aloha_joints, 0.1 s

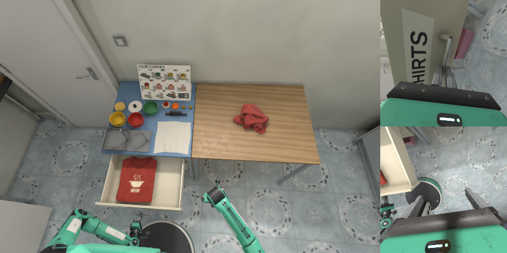R joints 2 66 -10 129 67 -99 40, 392 -395 356, 0 0 -100, 0 -100 0, 110. L joints 28 23 -122 93 -39 -93 37, 303 107 40, 87 1 -49, -49 0 -87, 10. Torso joints 745. Base. Camera 235 -329 1625, 45 7 -89, 7 -100 -5
[0.488, 0.408, -2.131, 1.628, -0.680, -1.630, 0.644, 0.09, 0.030, 1.158, -0.173, 2.253, 1.162, -1.724, 0.692, 1.00, 0.745, 0.000, 0.000, 0.000]

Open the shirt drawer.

[0.476, 0.406, -2.137, 1.638, -0.688, -1.637, 0.641, 0.00, 0.027, 1.160, -0.171, 2.254, 1.163, -1.722, 0.692, 1.00, 0.745, 0.000, 0.000, 0.000]
